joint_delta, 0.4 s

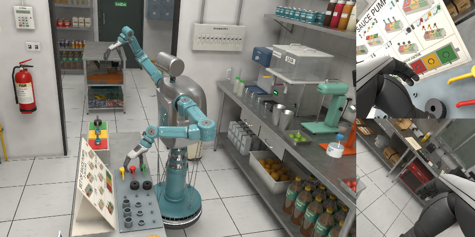R joints 148 70 -81 95 -84 110 -154, 403 -408 487, 0 0 -100, 100 0 0, 96, tips 15 -12 123, 21 106 124, 4 106 125. L joints 88 95 -89 125 54 -59 59, 436 446 118, 0 -1 -100, -95 -31 0, 68, tips 16 -5 125, 23 -88 126, 6 -88 125. Torso joints 266. Base. Camera 731 1739 1039, -34 -84 -42, -94 34 8

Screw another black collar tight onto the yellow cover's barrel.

L432482440459376562625499t500500500i500500500m500500500 B500500500
